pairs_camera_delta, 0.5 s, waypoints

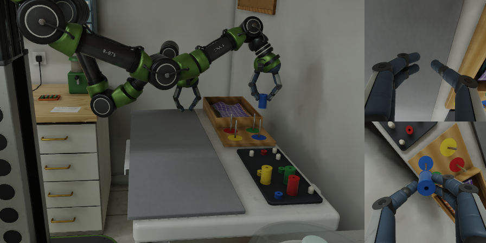R 289 -91 1264, -2 94 34, -92 -16 37, 21, tips 0 -19 145, 12 19 147, -12 19 147. L 17 -57 1445, -2 94 34, 99 -3 13, 19, tips 0 18 145, 12 -17 146, -12 -17 146. Base. Camera 513, 2 -94 -34

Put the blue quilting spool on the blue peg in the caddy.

R: position x=-2 y=+38 z=+15 rotation rx=+0.4 ry=-0.2 rz=+0.6 grip=-14 thumb thumb_x=+0 thumb_y=+9 thumb_z=-3 index index_x=+0 index_y=-8 index_z=-2 middle middle_x=+0 middle_y=-7 middle_z=-2 | L: position x=+0 y=+0 z=+0 rotation rx=+0.1 ry=+0.0 rz=+0.0 grip=+1 thumb thumb_x=+0 thumb_y=+0 thumb_z=+0 index index_x=+0 index_y=+0 index_z=+0 middle middle_x=+0 middle_y=+0 middle_z=+0 | base forward=+0 left=+0 turn_left=+0.0
